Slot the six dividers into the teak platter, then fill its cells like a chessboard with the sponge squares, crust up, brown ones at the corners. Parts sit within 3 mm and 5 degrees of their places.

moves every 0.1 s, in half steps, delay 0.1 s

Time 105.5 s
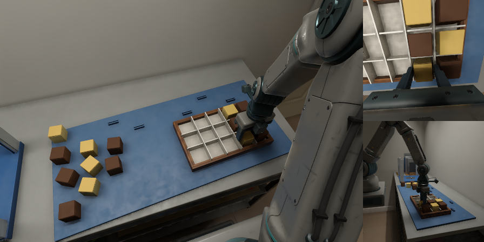C555 R561659344499600499594501533047e551525299

hold
hold
hold
R500478500
R500452500
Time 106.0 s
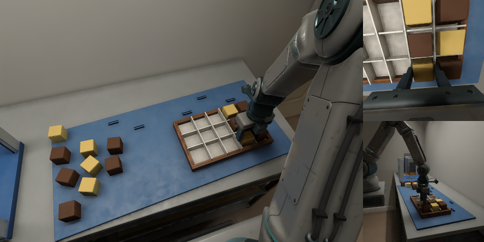C555 R561659344499600499594501534047e551525299

R494422499
R482410500500502500507
R448424499
R414452496500504500500
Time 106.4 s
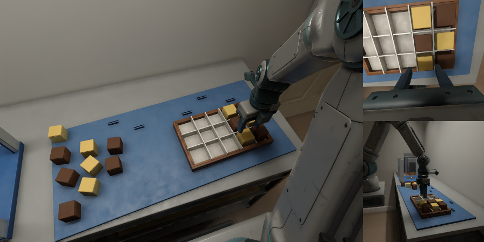C555 R558643344500600500595500533054e548518289

R392480495500506500500
R388494496500506500500
R387500494498506501500
R387502494498506501500
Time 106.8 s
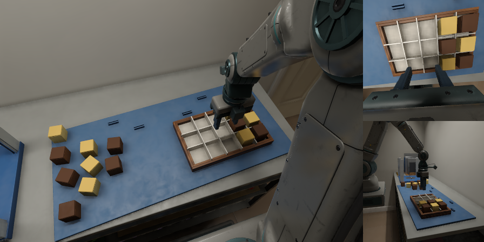C555 R536639343500600500596500529054e539515284

R387502494
R388500496500504500500
R388500496500506500500
R385500496500506500500
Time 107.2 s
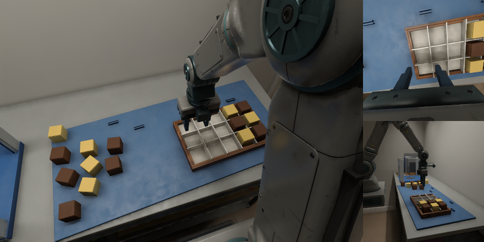C555 R513639342501600499597500526054e530516284

R385500496500506500500
R387500494501506502500
R388500496501504502500
R387500494498504501500
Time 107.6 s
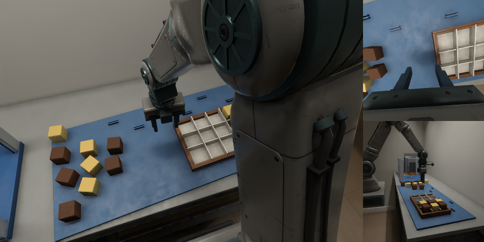C555 R489639340501600500598499521054e520518285

R387500494498506501500
R388502496501506502500
R390506495501506502500
R392516495500504500500
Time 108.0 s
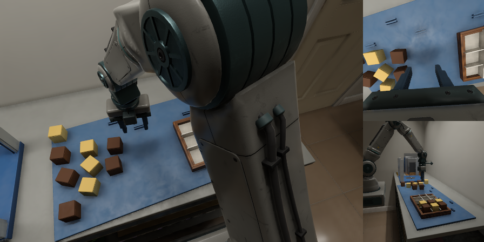C555 R466639339501600500598500517054e509522288

R407542496500504500500
R425566497500504500500e446550531
R456568500501504502500
R482556500501504502500
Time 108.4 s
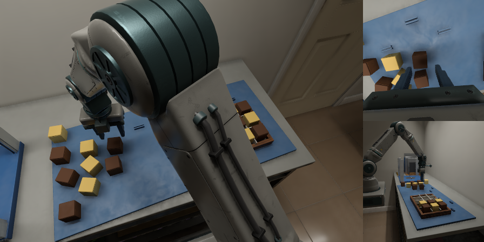C555 R447649338501600499599499514054e496531292

R497530500
R500510500
hold
hold
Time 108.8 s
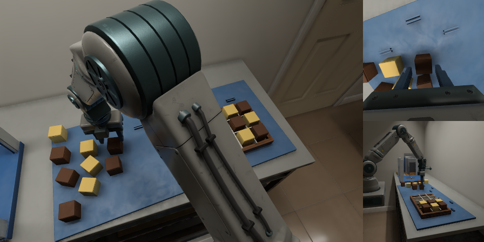C555 R446655339501600500599499513054e492535295

R500518500500500500497
R500536500
R500542500500500500497
R502532499
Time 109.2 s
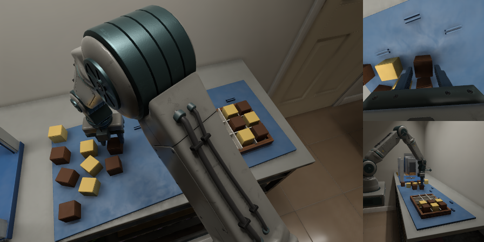C555 R446659339501600500599499513048e491537296

R502518499500500500497
hold
R501500502500500500497
hold
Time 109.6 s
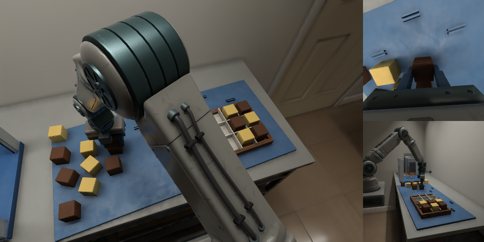C555 R446663338501600500599499513044e490540297

R500500500500500500497
hold
R500498500500500500497
R500480500
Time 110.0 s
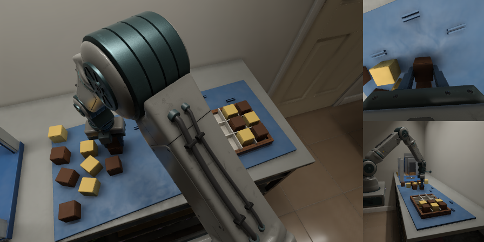C555 R446663339501600500599499513042e490540298

R503456500
R510426502500498500497
R522412505500496500500
R548420515500494500500
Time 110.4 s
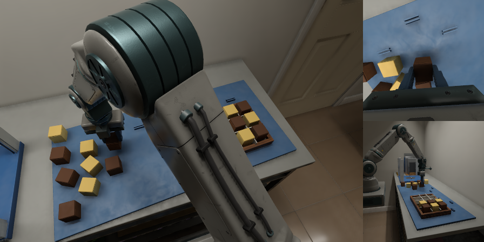C555 R448652339501600500599499514040e493535295

R573440523500494500500
R592468531500494500497
R601490531500494500500
R605500530499494498500
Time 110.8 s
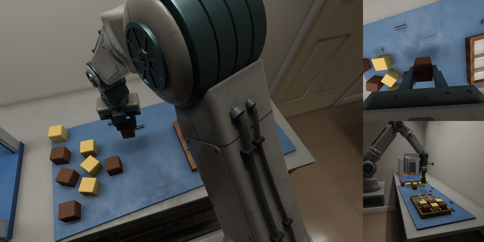C555 R463641344501600500598499518039e504526292

R605500530499494498500
R605500530500494500500
R605500533500494500500
R605500533500494500500
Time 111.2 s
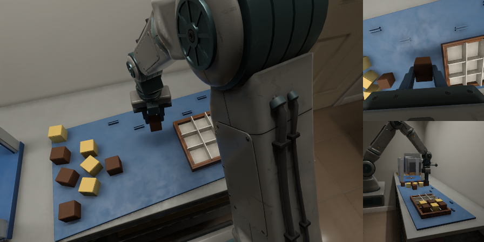C555 R482641349500600500598500522038e515524293

R603500532500494500500
R605500530500494500500
R605500530500494500500
R605500533500494500500
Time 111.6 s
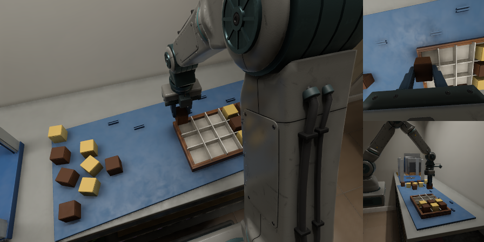C555 R507641357500600500596500527038e525523296

R603500532499494498500
R602502530499494498500
R597506530502494499500
R576516523502496499500
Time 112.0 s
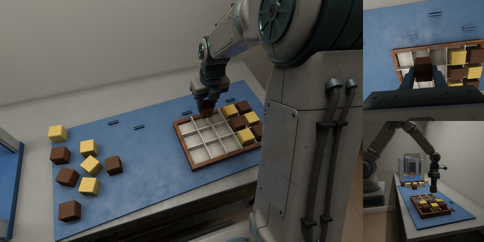C555 R528642364500600499595500531038e535524299

R551520515500496500500
R522514508
hold
hold
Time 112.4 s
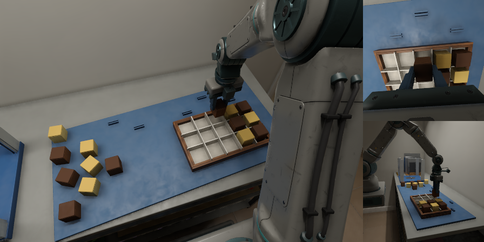C555 R537645367500600499594501534038e541526302

hold
R502500499
hold
R502500499
hold
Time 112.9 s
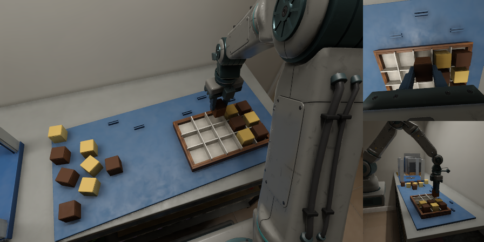C555 R537645366500600499594500533038e541526302

hold
R500520500
R500540500
R500556500
R500556500
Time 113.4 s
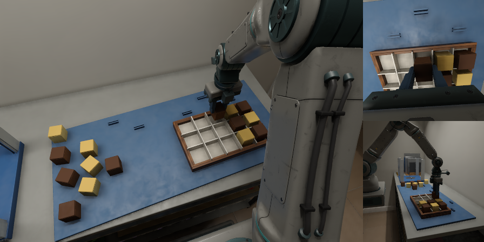C555 R537649366500600499594500533038e541528305

R500546500
R500530500500500500509
R502514499
hold
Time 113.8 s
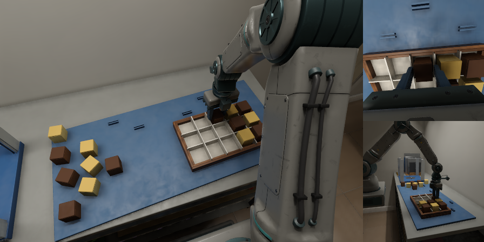C555 R537659366500600499594501533047e541533310

hold
R500500500
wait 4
R498500501
hold
hold
hold
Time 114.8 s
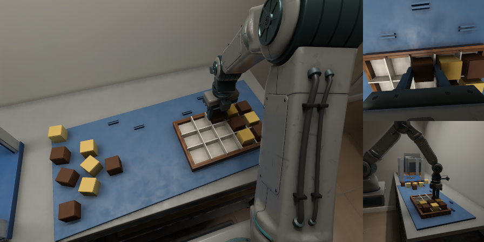C555 R537659366500600499594501533047e540533310

R500476500
R500450500
R493420498
R479408494500500500507
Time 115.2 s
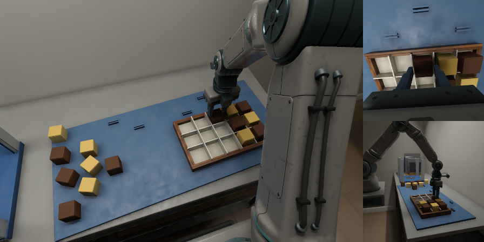C555 R537652366500600499594500533047e541531308

R447424486500502500500
R414454477
R392482472500502500500
R388496470500504500500
